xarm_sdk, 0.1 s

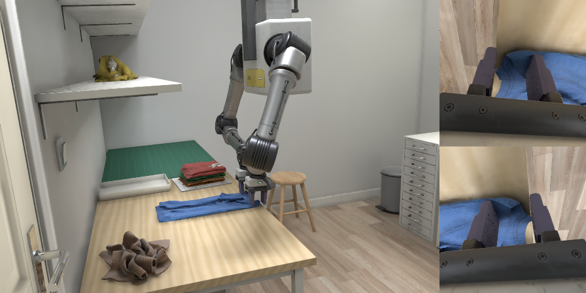R 120 -72 23, 6 0 -100, -100 0 -6, 42. L 122 63 23, 5 0 -100, 100 -1 5, 40. Base. Camera 606 1391 576, -24 -95 -22, -96 26 -6
right.set_servo_cartesian([119.8, -72.5, 23.5, -176.8, -0.2, -90.2])
right.set_gripper_position(380)
left.set_servo_cartesian([121.7, 62.8, 23.3, 177.1, 0.0, 89.3])
left.set_gripper_position(359)
base.move(0.0, 0.0, 0.0)

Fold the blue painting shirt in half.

right.set_servo_cartesian([120.8, -72.6, 23.5, -176.8, -0.2, -90.2])
right.set_gripper_position(362)
left.set_servo_cartesian([121.8, 62.8, 23.6, 177.1, 0.1, 89.3])
